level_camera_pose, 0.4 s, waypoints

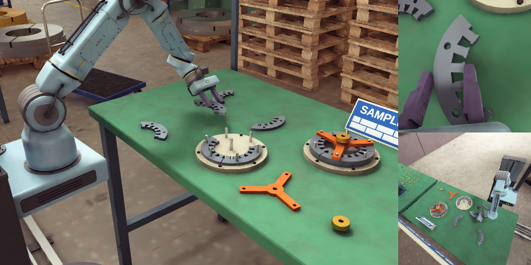R 23 568 1312, 50 66 -57, -75 -1 -66, 38. Base. Camera 636, -1 46 89, 100 2 0
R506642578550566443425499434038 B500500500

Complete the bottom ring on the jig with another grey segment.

R520636543567565464453499412027
